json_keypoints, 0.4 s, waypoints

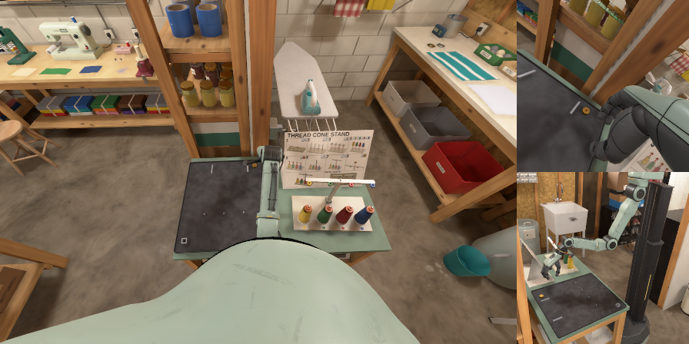R 698 116 950, 0 1 -100, 97 25 0, 47, tips 19 23 149, 31 89 150, 8 89 150, -13 48 80. Base. Head 12 54. Camera 101 15 1747, 57 12 -81, 20 -98 0
{"arm": {"points": [697.6, 114.5, 1069.6, 665.0, 107.4, 949.5, 730.0, 124.1, 949.7], "thumb": [19.4, 23.2, 148.7], "index": [30.7, 89.3, 150.1], "middle": [8.2, 89.5, 149.8], "ring": [-13.5, 48.4, 79.6]}, "base": [0.0, 0.0, 0.000], "head": [0.201, 0.949]}

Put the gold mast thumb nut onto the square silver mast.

{"arm": {"points": [785.1, 166.7, 1004.9, 753.1, 158.0, 884.7, 817.8, 176.5, 885.0], "thumb": [19.3, 23.7, 148.6], "index": [30.5, 88.8, 150.0], "middle": [8.2, 89.4, 149.9], "ring": [-13.5, 48.3, 79.7]}}
